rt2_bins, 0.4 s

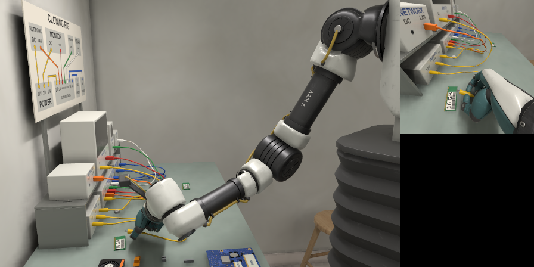R 361 -565 22, 32 -40 -86, -77 -64 1, 0, tips 18 35 106, 19 55 108, 6 45 63, -10 42 56, -22 41 51. Base. Camera 768 135 470, -66 -72 -21, -73 68 0

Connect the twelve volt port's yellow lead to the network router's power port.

0 122 105 180 124 135 153 255 128 128 128 128 128 128 128 128 129 128 128 128 129 128 129 128 128 128
